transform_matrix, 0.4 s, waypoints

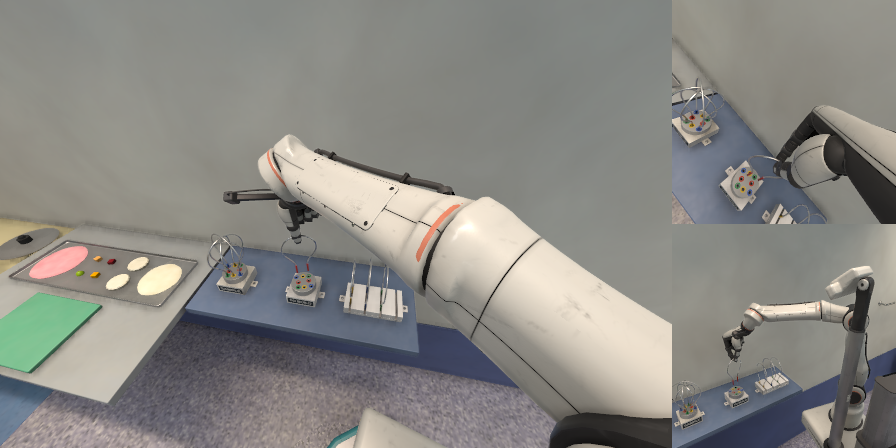R 407 475 271, 0 -1 -100, 86 50 0, 0, tips 21 58 177, 23 77 179, 9 63 93, -14 59 83, -31 58 75. Base. Camera 19 192 691, 71 31 -63, 40 -92 0
matrix: -0.504 0.864 0.000 0.407 0.864 0.504 -0.008 0.475 -0.007 -0.004 -1.000 0.271; gripper: 0.000; thumb: 0.021 0.058 0.177; index: 0.023 0.077 0.179; middle: 0.009 0.063 0.093; ring: -0.014 0.059 0.083; little: -0.031 0.058 0.075
base: 0.000 0.000 0.000

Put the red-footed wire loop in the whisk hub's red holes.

matrix: -0.506 0.863 0.004 0.408 0.863 0.506 -0.012 0.474 -0.013 -0.003 -1.000 0.270; thumb: 0.022 0.062 0.174; index: 0.024 0.071 0.177; ring: -0.015 0.059 0.083; little: -0.030 0.058 0.076
